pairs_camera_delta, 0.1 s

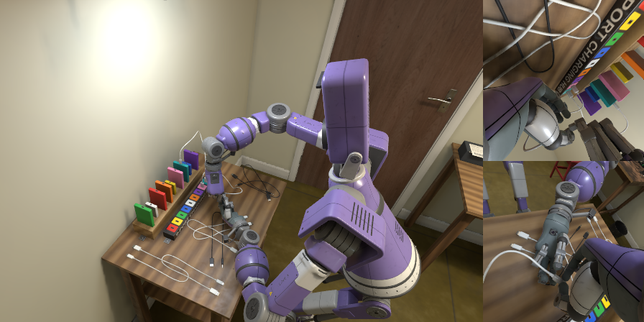R -103 136 1235, -14 49 86, 15 87 -47, 0, tips 19 36 105, 18 56 108, 7 45 63, -10 43 56. L -77 148 1235, -29 -94 17, 31 -27 -91, 21, tips 15 -29 124, 23 -64 125, 6 -65 125, -10 -40 66. Base. Camera 1049, 8 -74 -66

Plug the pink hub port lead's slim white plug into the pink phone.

R: position x=+0 y=+0 z=+0 rotation rx=-0.1 ry=+0.0 rz=-0.1 thumb thumb_x=+1 thumb_y=+11 thumb_z=-5 index index_x=+3 index_y=-13 index_z=-9 middle middle_x=+0 middle_y=-1 middle_z=+1 ring ring_x=+0 ring_y=-1 ring_z=+1 | L: position x=-9 y=-8 z=-1 rotation rx=+0.0 ry=-0.1 rz=-0.2 grip=-8 thumb thumb_x=+0 thumb_y=-5 thumb_z=+0 index index_x=+0 index_y=+4 index_z=+0 middle middle_x=+0 middle_y=+5 middle_z=+0 ring ring_x=+0 ring_y=+0 ring_z=+0 | base forward=+0 left=+0 turn_left=+0.0
